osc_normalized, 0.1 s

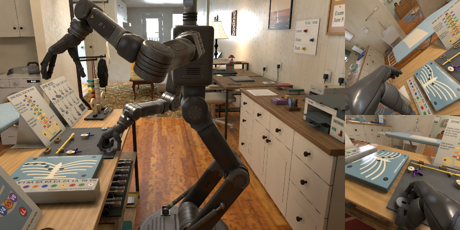R 342 105 774, -1 47 -88, 100 2 0, 14, tips 17 26 106, 18 67 107, 7 44 71, -10 40 63, -21 39 56. L 419 349 1171, -1 3 -100, -100 0 1, 96, tips 15 12 123, 21 -106 124, 4 -106 125, -13 -107 122, -28 -104 102. Base. Camera 84 1336 1297, -3 -96 -27, -100 3 -2

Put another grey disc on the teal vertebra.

[0.031, -0.116, 0.071, 0.000, 0.000, 0.000, 0.76, 0.000, 0.000, 0.000, 0.000, 0.000, 0.000, 0.000, 0.000, -0.011, 0.000, 0.000, 0.000, 0.000, 0.000, 0.000, 0.000, 0.000, 0.000, 0.000, 0.000, 0.000, -1.00, 0.000, 0.000, 0.000, 0.000, 0.000, 0.000, 0.000, 0.000, 0.000, 0.000, 0.000, 0.000, 0.000, 0.000, 0.000, 0.000, 0.000, 0.000]
